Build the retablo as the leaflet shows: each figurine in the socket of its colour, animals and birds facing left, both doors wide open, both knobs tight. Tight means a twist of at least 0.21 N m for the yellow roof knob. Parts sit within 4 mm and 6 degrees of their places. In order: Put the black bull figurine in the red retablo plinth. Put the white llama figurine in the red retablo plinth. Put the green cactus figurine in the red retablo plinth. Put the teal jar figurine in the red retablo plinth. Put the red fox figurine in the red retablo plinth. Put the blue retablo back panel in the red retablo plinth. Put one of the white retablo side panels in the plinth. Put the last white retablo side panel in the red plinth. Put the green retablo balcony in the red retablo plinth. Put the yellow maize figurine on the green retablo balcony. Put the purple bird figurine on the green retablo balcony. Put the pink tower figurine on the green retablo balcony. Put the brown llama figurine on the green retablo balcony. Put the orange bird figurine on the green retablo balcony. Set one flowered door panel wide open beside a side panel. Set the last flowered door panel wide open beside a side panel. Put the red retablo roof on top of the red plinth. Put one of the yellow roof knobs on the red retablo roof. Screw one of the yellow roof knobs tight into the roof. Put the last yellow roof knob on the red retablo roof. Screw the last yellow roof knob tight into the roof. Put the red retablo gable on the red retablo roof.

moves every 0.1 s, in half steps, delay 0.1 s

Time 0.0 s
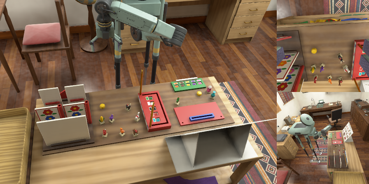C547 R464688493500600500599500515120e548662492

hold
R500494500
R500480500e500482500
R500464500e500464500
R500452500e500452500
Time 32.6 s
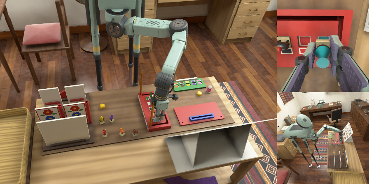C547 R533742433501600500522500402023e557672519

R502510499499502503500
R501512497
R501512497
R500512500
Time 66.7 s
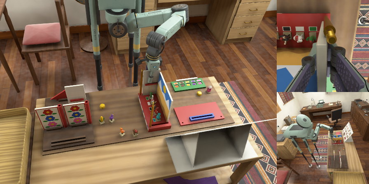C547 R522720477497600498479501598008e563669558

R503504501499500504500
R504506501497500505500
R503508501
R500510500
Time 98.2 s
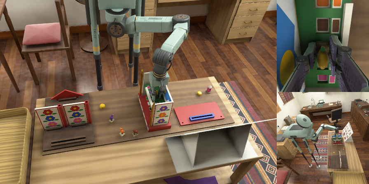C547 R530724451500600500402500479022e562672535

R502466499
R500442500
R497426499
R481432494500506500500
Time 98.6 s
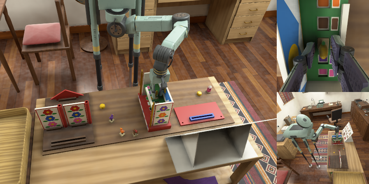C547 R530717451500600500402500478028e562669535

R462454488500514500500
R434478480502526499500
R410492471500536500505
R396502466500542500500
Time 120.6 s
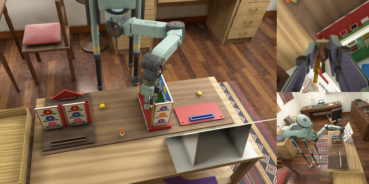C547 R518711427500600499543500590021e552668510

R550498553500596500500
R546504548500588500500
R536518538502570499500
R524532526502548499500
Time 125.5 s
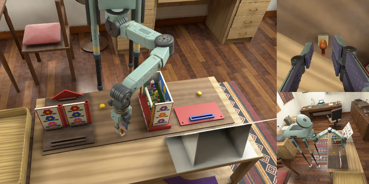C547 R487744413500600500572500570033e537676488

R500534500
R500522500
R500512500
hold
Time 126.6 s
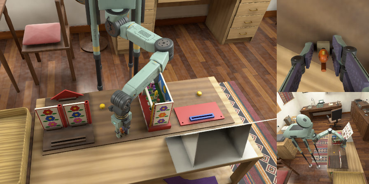C547 R487753413500600500572500569029e537680488

hold
hold
hold
hold
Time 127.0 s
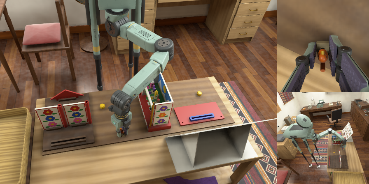C547 R487753413500600500572500569022e537680488

R500484500
R501466502
R503434503
R510410509500504500500
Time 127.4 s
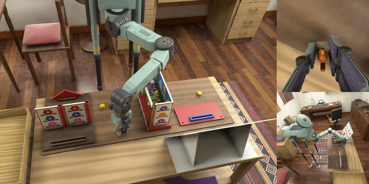C547 R487748413500600500572500569021e537679488

R528394526500512500500
R549392545500520500500
R570396557501526502500
R588404559503530501500
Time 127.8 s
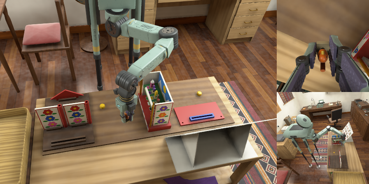C547 R497724421500600498581501559021e544666499

R601422555502534499500
R612440549502536499500
R617464539502536499500
R612490525502534499500
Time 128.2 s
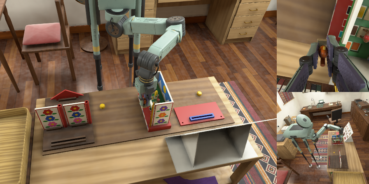C547 R516711431500600499591501540013e551662512

R591518514502528499500
R563536506502520499500
R534544501
R513538500
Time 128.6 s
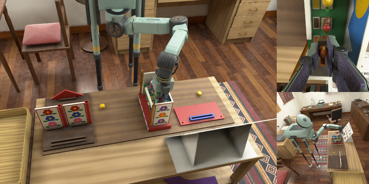C547 R533715433499600500597501523013e556666520

R502522499499500498500
R500508500
hold
hold
R500488500
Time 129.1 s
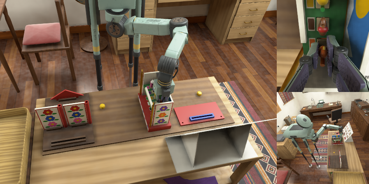C547 R534719433500600500597500523013e557669520

R498474501
R488464502
R473466503
R446478503
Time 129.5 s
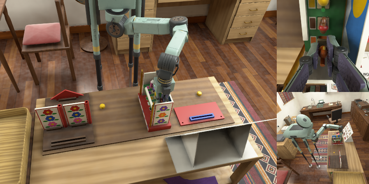C547 R533715434500600499597500523013e556667520

R422494501
R400512492
R394530481
R399554471
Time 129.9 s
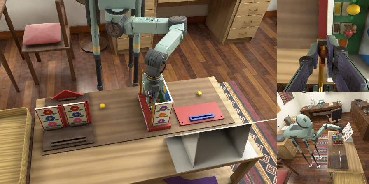C547 R518713433501600499597500523013e554664516

R410576465
R436588467
R455596473
R480594486
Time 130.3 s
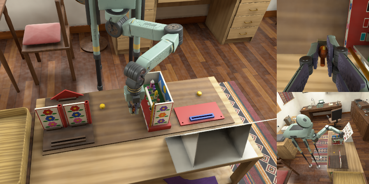C547 R499727427501600500597499523013e548670503

R494588494
R502566499
R502542499
R502518499
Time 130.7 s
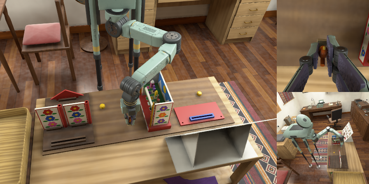C547 R497745425500600500597500523013e547679500

R500506500
hold
hold
hold
R500504500
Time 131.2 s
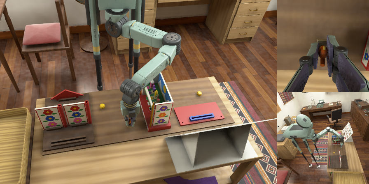C547 R497747425500600500597500523013e548680500

R500508500
R500512500
R500512500
R500512500
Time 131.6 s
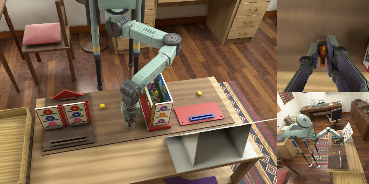C547 R497749425500600500597500523013e548681500

R500512500
R500512500
R500500500
hold
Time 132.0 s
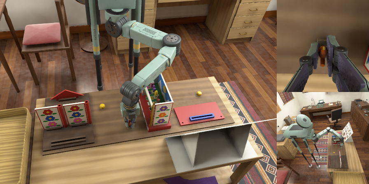C547 R497751425500600499597500523013e547682500

hold
hold
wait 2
R503500501500500500521
hold
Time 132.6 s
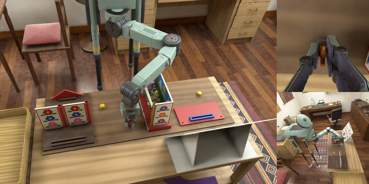C547 R497750425500600500597500523013e548681500

hold
R500498500
hold
hold
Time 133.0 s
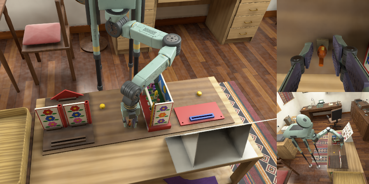C547 R497750425500600500597500523034e548681500

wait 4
R498500501
hold
hold
hold
R500482500
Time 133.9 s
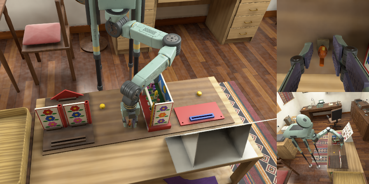C547 R497750425500600500597500523034e548681500

R500464500
R500446500
R500442500
R500452500
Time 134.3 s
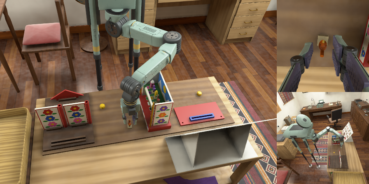C547 R497741425500600499597500523034e547676500

R499470498
R500488500
hold
hold
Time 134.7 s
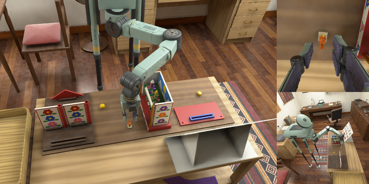C547 R497737425500600500597500523034e547674500

hold
R500500500500506500500
R500500500500512500500
R498500501502514499500
R498500501502514499500
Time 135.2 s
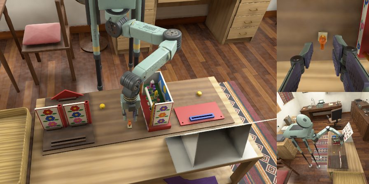C547 R497737425500600500598500518034e547675501

R498500501500510500500
hold
hold
hold
R502524499
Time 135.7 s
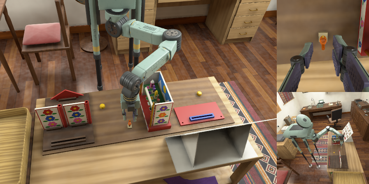C547 R496736425500600500599500512034e547675500

R502550499
R500562500
R500556500
R500546500
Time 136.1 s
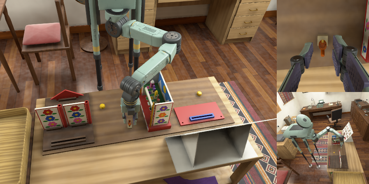C547 R497745425500600500599500512034e547679500

R500534500
R500522500
R500512500
hold
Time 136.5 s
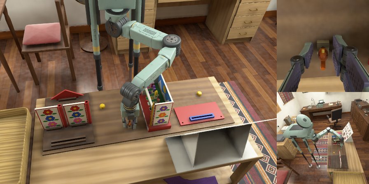C547 R497752425500600500599500512034e548682499

hold
R500500500500500500466
hold
hold
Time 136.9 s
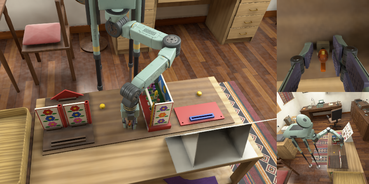C547 R497753425500600500599500512034e548683499

hold
hold
hold
hold
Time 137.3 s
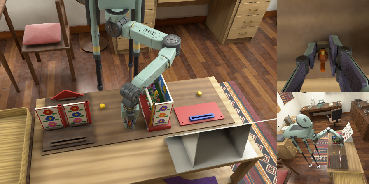C547 R497753425500600500599500512022e548683499

hold
R500486500
R500468500
R500440500
R500418500
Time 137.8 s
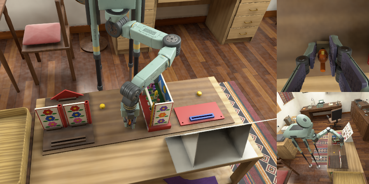C547 R497749425500600500599500512021e548680500

R500404500
R503398501
R516396505
R533400510501496502500
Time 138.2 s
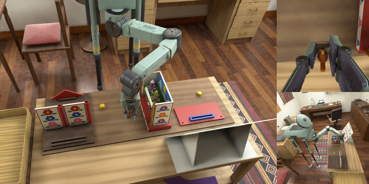C547 R497731425500600500599500512021e547672501

R561412519501494502500
R585430528502492499500
R604458532502492499500
R608482531500492500500
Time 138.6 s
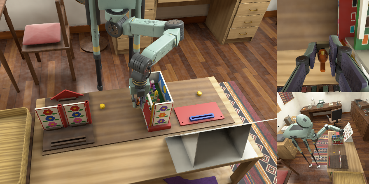C547 R509713429500600500599500516021e550664509

R602498520500492500500
R587504508500492500500
R561522500
R531538498501498497500
